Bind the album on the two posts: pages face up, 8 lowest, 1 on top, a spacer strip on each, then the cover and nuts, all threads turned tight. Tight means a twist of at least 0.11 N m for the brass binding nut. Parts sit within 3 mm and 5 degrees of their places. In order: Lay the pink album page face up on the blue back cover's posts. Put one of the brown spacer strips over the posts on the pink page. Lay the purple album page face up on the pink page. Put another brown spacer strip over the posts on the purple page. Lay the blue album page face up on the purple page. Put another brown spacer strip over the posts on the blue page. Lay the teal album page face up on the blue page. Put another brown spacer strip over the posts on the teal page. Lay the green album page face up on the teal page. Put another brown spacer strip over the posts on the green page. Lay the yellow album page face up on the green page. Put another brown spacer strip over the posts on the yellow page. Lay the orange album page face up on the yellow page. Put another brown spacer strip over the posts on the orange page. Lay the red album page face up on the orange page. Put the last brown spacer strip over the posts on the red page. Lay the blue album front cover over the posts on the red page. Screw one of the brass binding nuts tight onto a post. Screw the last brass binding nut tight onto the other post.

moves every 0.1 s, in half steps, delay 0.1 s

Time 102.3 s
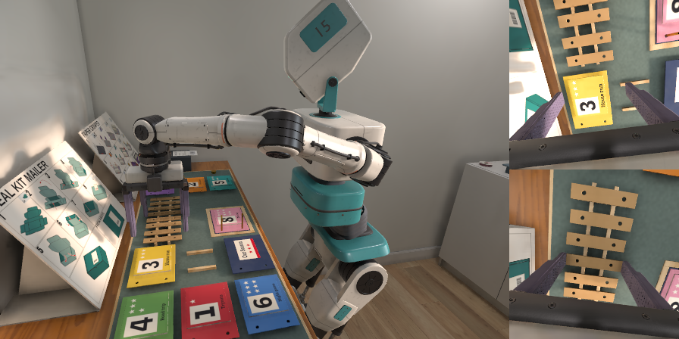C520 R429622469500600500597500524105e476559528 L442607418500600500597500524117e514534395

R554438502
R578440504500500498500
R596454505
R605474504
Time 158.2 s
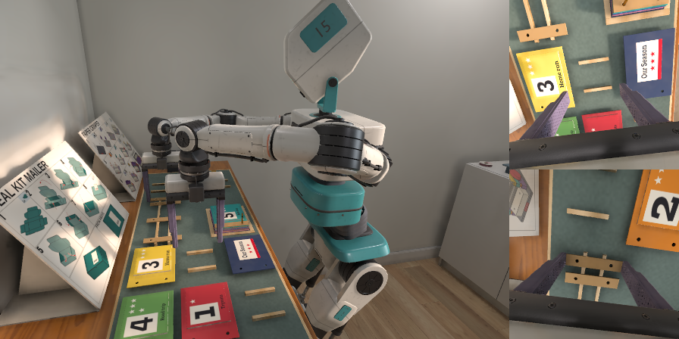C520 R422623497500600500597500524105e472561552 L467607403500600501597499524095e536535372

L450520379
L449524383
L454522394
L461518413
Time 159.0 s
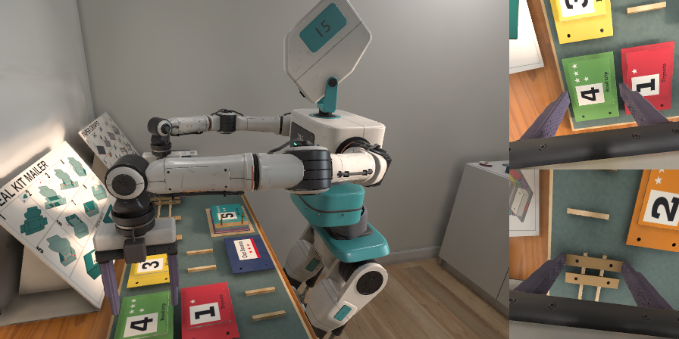C520 R422623497500600500597500524105e472561552 L451614363500600501597499525095e525546377

hold
hold
hold
L500506500
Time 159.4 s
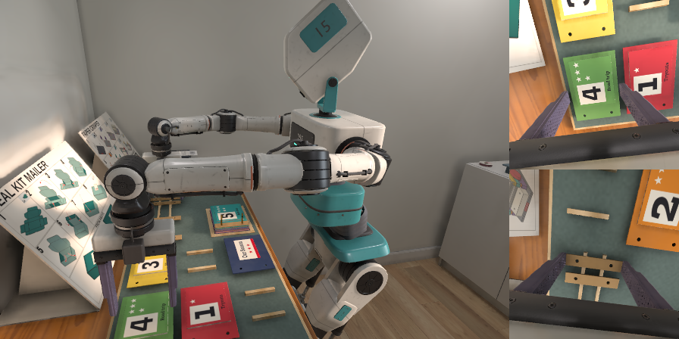C520 R422623497500600500597500524105e472561552 L451614363500600500597500524095e525546377

L500514500
L498522500
L498526500
L498526500
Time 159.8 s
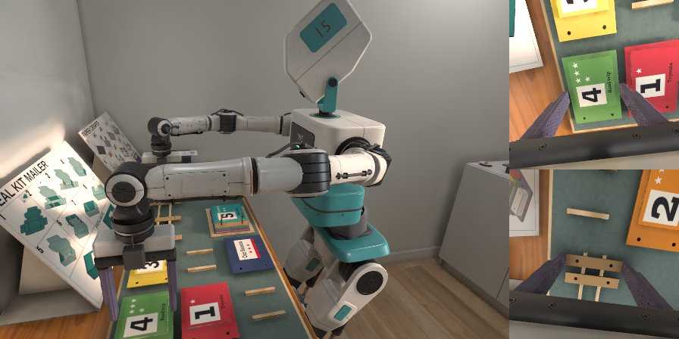C520 R422623497500600500597500524105e472561552 L451617362500600500597500525095e524547377

L500522500
L500514500
L500508500
L500504500
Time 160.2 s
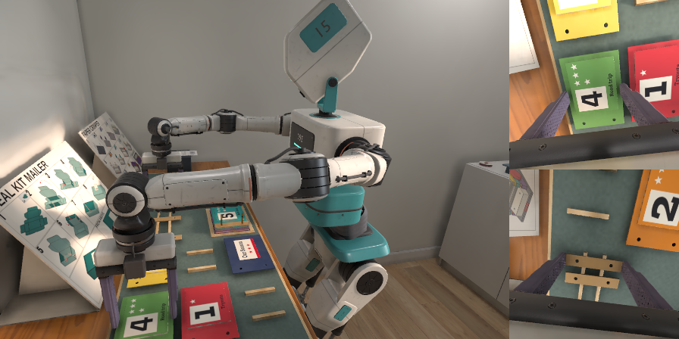C520 R422623497500600500597500524105e472561552 L450622362500600500597500524095e524549377

L500502500
L500500500500500500484
L500500500
hold
hold
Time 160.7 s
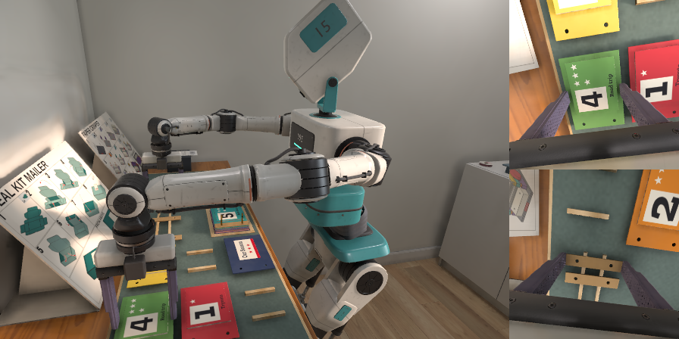C520 R422623497500600500597500524105e472561552 L450622362500600500597500524095e524549377

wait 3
L500500500500500500494
hold
hold
L501490504
L502478510
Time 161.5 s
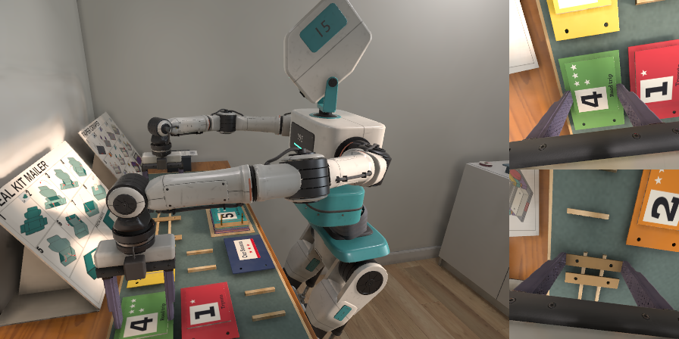C520 R422623497500600500597500524105e472561552 L451622363500600500597500525084e524550377

L509454532e513464496
L517436559e526452492
L525440587
L530458606
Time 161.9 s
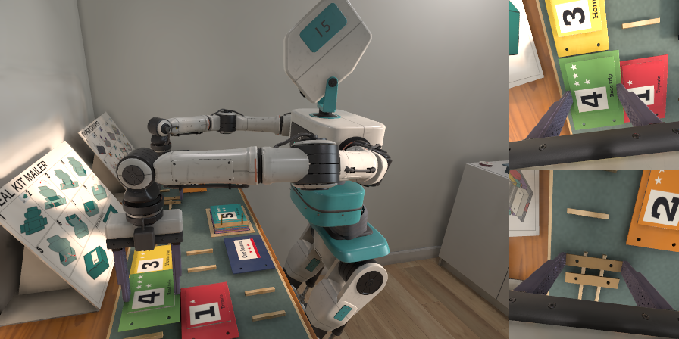C520 R422623497500600500597500524105e472560552 L452613370499600500597501525084e528543375

L531478614
L533492616
L533498616
L533500616
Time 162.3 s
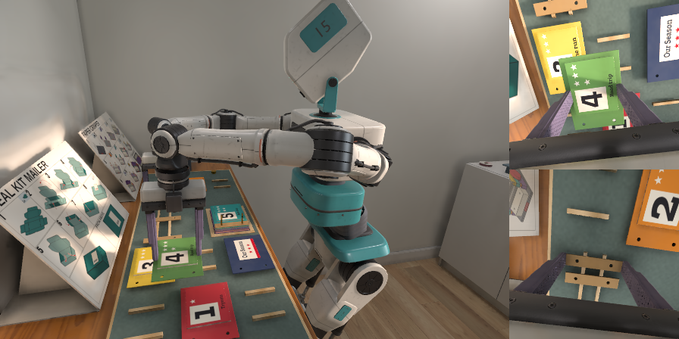C520 R422623497500600500597500524105e472561552 L459607394499600499597501525084e532537374

L532502618e484478522
L531502616
L531500616
L533500616
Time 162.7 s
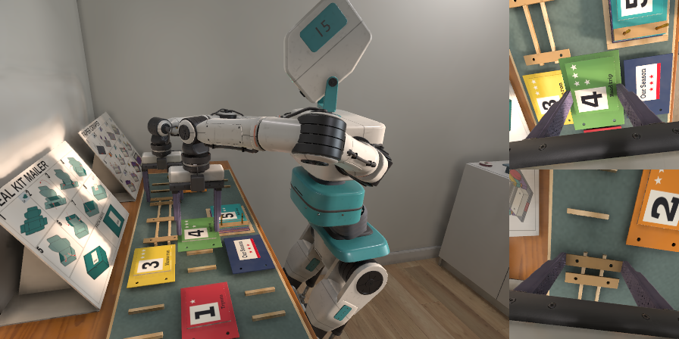C520 R422623497500600500597500524105e472560552 L467607423499600499597501525084e529532379

L533500614
L533500614
L531500616
L531502612
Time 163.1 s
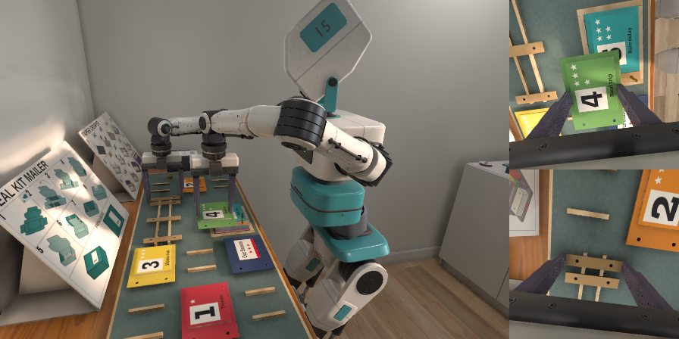C520 R422623497500600500597500524105e472560552 L475607448500600499597501525084e522528389

L529502602e472480564
L523500585
L516500555
L508500528
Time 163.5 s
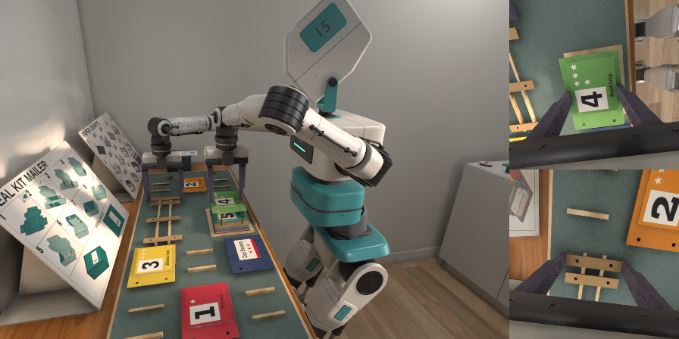C520 R422623497500600500597500524105e472561552 L481607469500600499597500525084e515524403

hold
L500500502
hold
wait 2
L502500490
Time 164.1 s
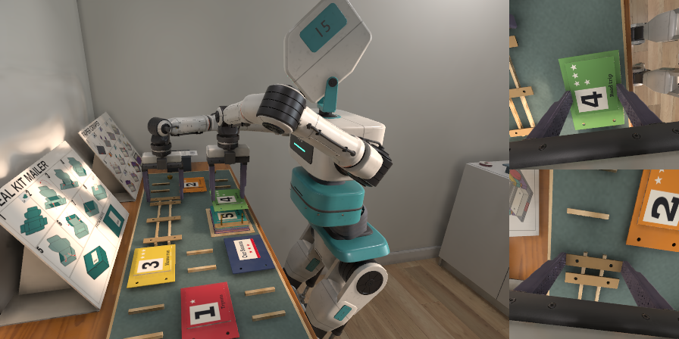C520 R422623497500600500597500524105e472561552 L481607471500600500597500525084e514523406

L503502482
L503504480
L503506482
L502506488
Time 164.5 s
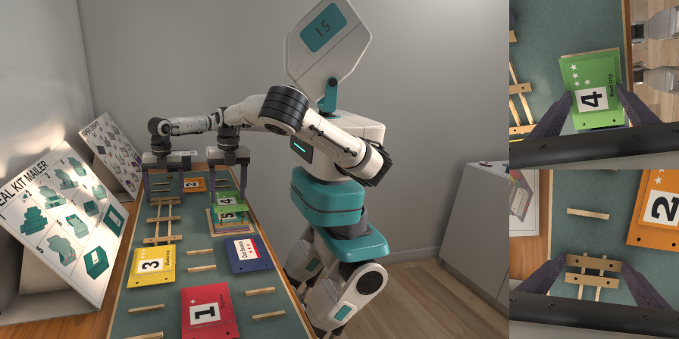C520 R422623497500600500597500524105e472561552 L482608468500600500597500525084e516524403

L503508494
L503508496
L500508498
L500516500
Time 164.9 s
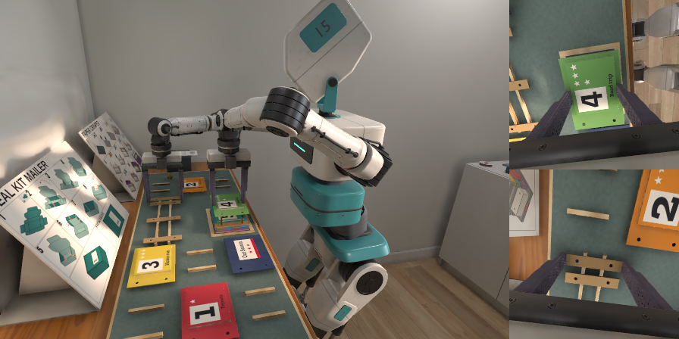C520 R422623497500600500597500524105e472561552 L482609466500600500597500524084e516524401

L500524500
L500528500
L500530500
L500522500
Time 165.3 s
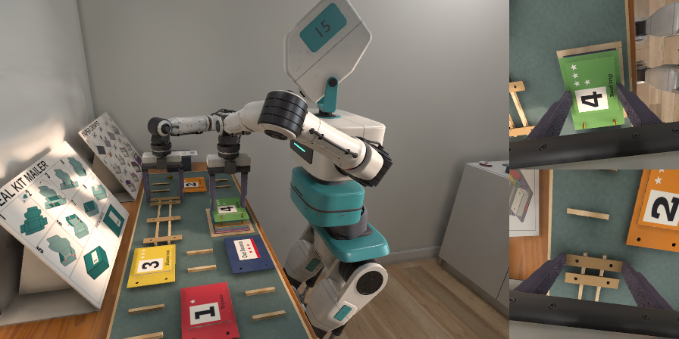C520 R422623497500600500597500524105e472561552 L482614466500600500597500525084e515526401

L500514500500502500510
hold
hold
hold
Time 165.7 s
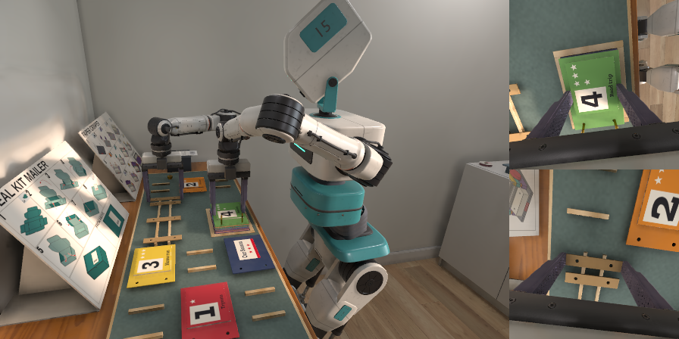C520 R422623497500600500597500524105e472561552 L482618466500600500597500524084e514528402

hold
hold
R500490500 L496490497
R504476499 L493478491
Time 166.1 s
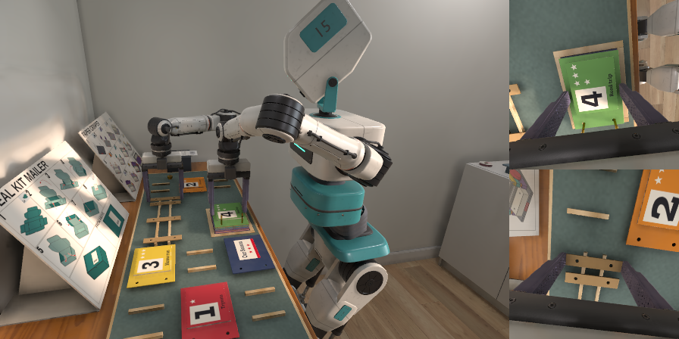C520 R422623497500600500597500524105e472561552 L482617466500600500597500524094e514528402

R520454491 L480460471
R539438484 L465450448500500500503
R565440472 L451460426
R587454463 L437478409
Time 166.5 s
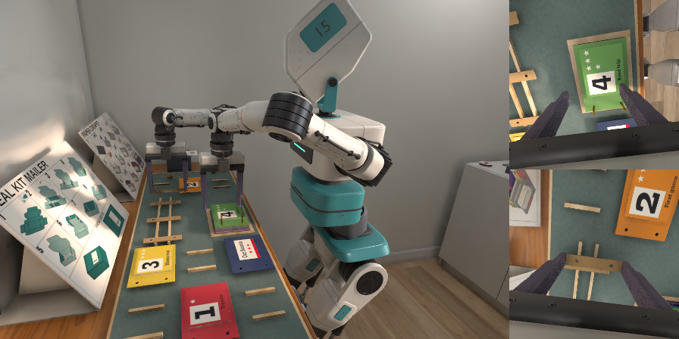C520 R428612494499600500597501524105e472556553 L477609458500600500597500524094e517526398

R597474458 L432492403
R602492457 L432500401
R604500455 L432506401
R604502455 L432510401498498502500
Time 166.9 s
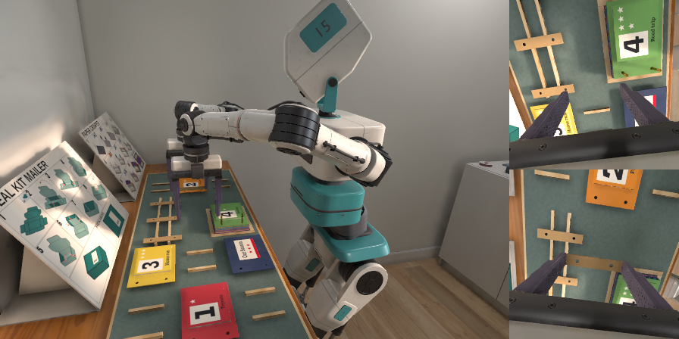C520 R447607486499600500597501524105e473554555 L463607439500600501597499524097e520530390

R602504455 L430516402
R600506457e501494470 L432524405
R591506461 L438526414
R576504467 L448522427
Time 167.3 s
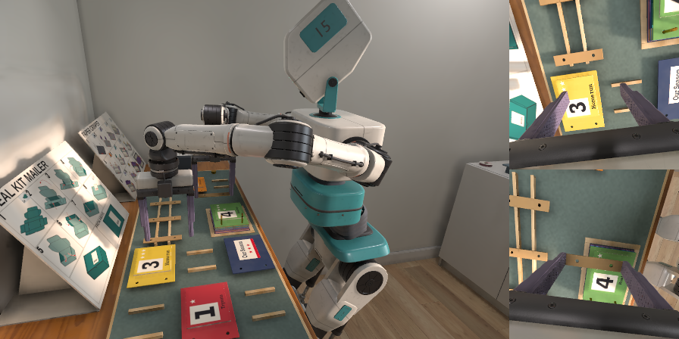C520 R469607476499600500597501524105e473553550 L448610417500600501597499524097e517537388

R550502477 L465516452
R524500488 L481508477
R509500495
R502500500 L498500500
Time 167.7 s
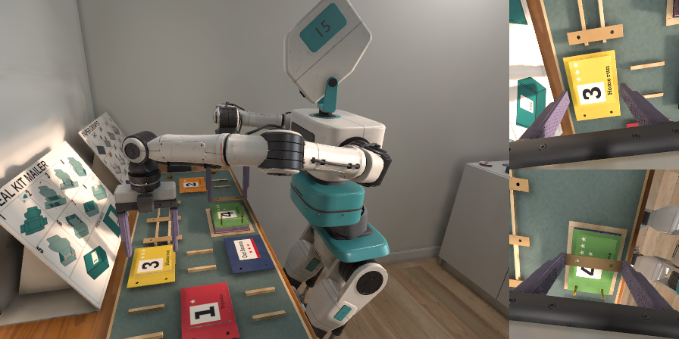C520 R481608471500600500597500524105e473552544 L441614406500600500597500524097e514542391

hold
L498500500500500500500
hold
L500500502
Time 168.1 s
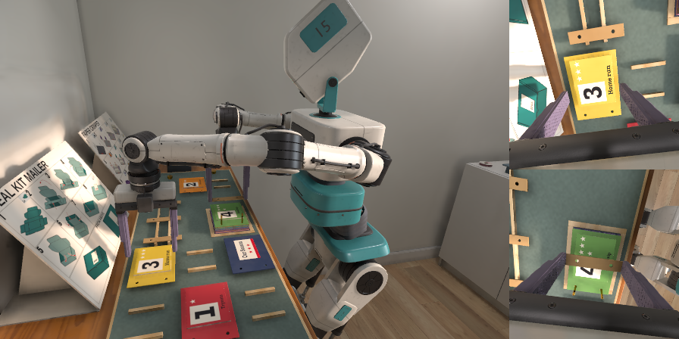C520 R481608471500600500597500524105e473552544 L440614406500600500597500524097e514542391

hold
hold
R501500492 L500506500
R505500481 L500514500
R511502457 L502524500
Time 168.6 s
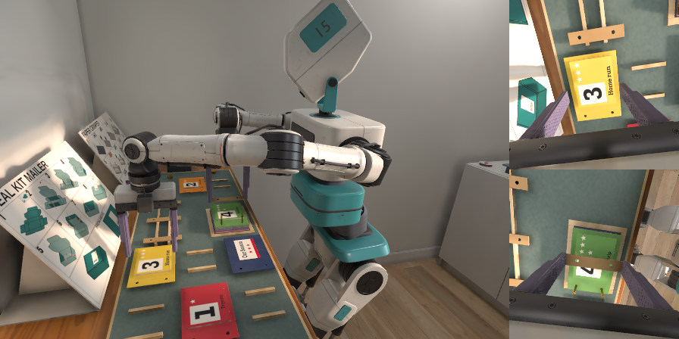C520 R482608470500600500597500524105e473552544 L440615406500600500597500524097e514542391

R516502436 L502528500
R517502426 L500526500
R517502430 L500522500
R514504451 L500514500
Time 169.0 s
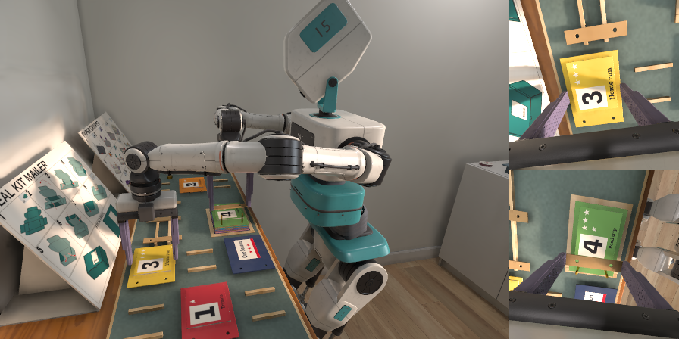C520 R485609456500600501597499524105e475552531 L440620406500600500597500524097e514545390

R506506473 L500508500500500500483
R502508488 L500504500
R501508494
R500508498
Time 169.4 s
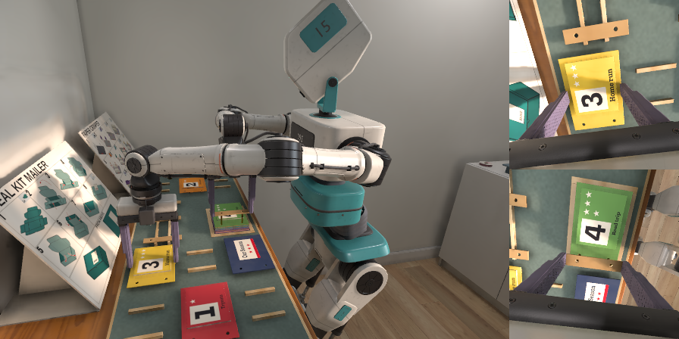C520 R486610450500600500597500524105e478552524 L441622406500600500597500524087e513546390

R500508498
R500514500
R502520500 L500500500500500500494
R500526500
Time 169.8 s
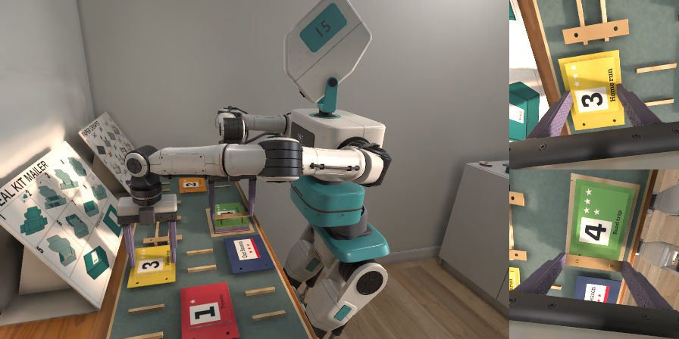C520 R486613450500600500597500524105e478553524 L441622406500600500597500524084e514546390

R500528500
R500520500
R500512500500500500510
hold
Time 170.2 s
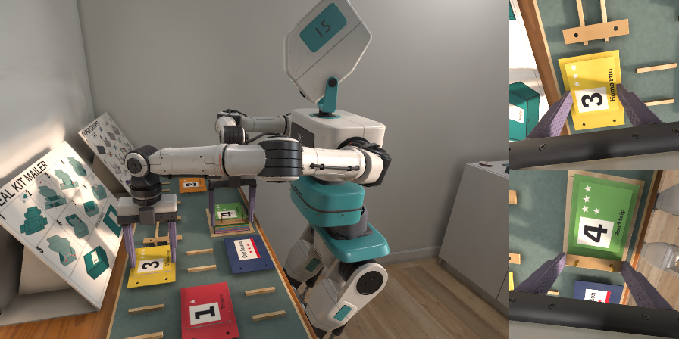C520 R486617450500600500597500524105e477556524 L441622406500600500597500524084e514546390

hold
hold
hold
hold
R500490500
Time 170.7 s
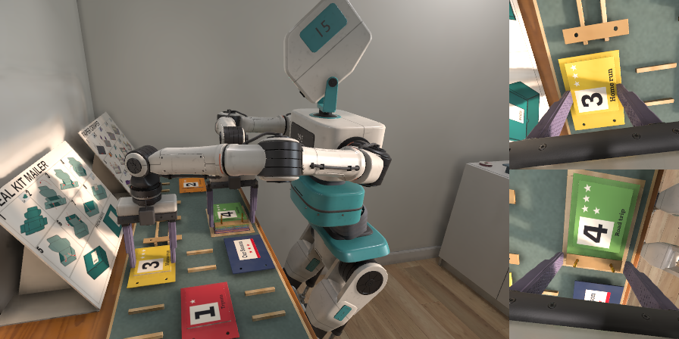C520 R486618450500600500597500524115e477556524 L441622406500600500597500524084e514546390

R498478502
R493460503
R484448510500500502503
R462460523
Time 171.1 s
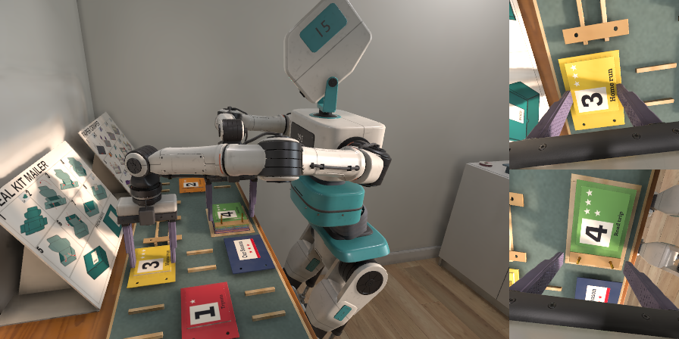C520 R485611450500600500597500524115e477554524 L441622406500600500597500524084e514546390

R437478539500500500500 L500498500
R417492550 L500490502
R409498555 L501476506
R406502558 L513454522
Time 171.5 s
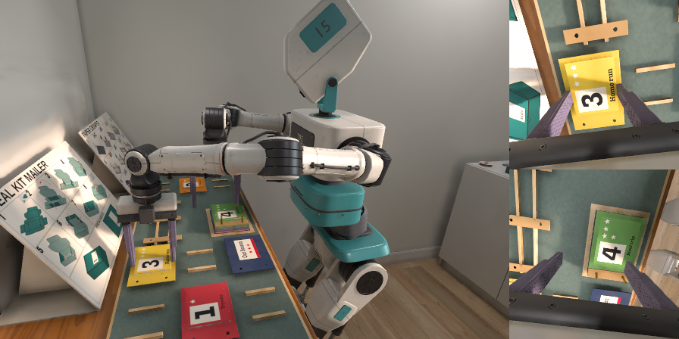C520 R471607459500600500597500524118e475551532 L441620406500600500597500524084e514545390

R404502560 L528438543
R404504560 L544442571e521450497
R404510558 L560458594
R402520558 L567478605
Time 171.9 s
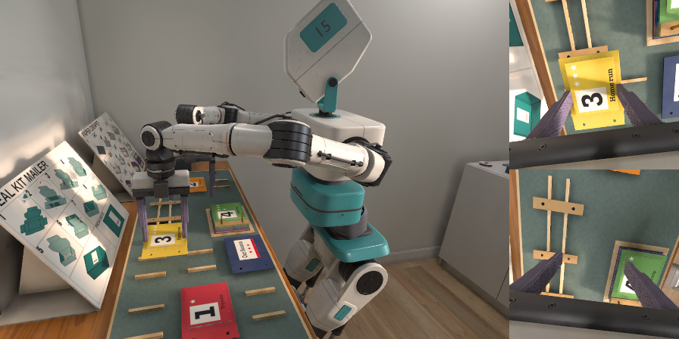C520 R449608473500600500597500525118e473552542 L448609418499600499597501524084e517537389

R404526556 L568492610
R415526552 L570500614
R429524544 L572500614
R453516527 L570500614
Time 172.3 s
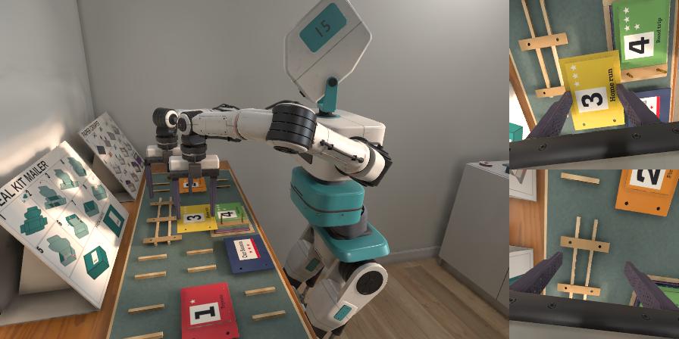C520 R432612484501600500597500524118e473555546 L461607439499600499597501524084e519530391

R478506513 L568502610
R491502503 L562502599
L552502583
L534502556
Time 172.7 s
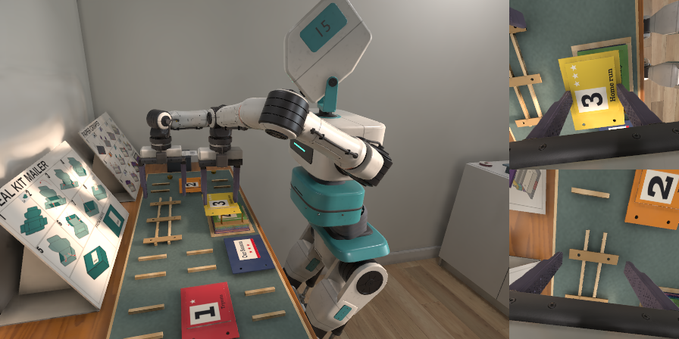C520 R425615488500600500597500524118e473556545 L478607465499600499597501524084e515525401

L516500527
L507500509
L502500502
hold
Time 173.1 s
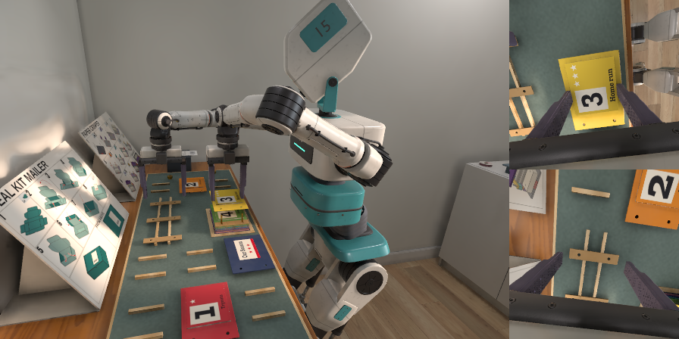C520 R425615487500600500597500524118e473556545 L481607471500600500597500524084e514524405

hold
hold
R500506500 L501502492
R500512502 L502504484
R500522502 L505506481
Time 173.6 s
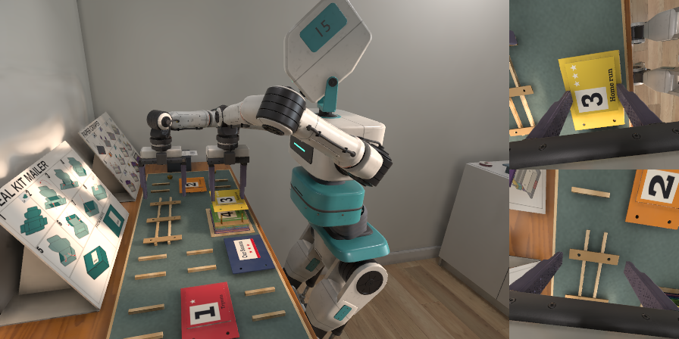C520 R425615487500600500597500524118e473556545 L481607470500600500597500524084e514524405

R500528502 L505508483
R500526502 L502510488
R500520500 L501510494
R500516500 L501506496
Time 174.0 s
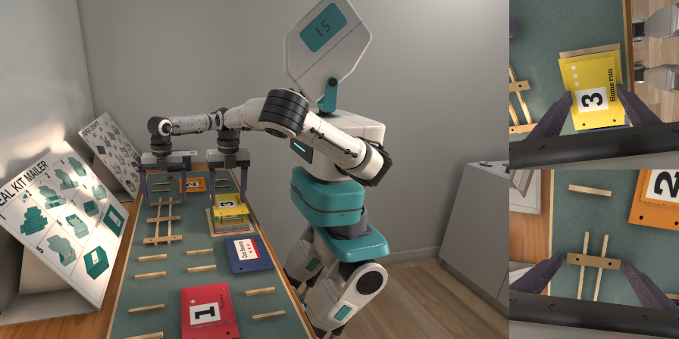C520 R425621488500600500597500524118e472558546 L482610467500600500597500524084e515525402

R500510500500500500483 L501506496
L500506498
L500504500e502496502
L500504502e501494504
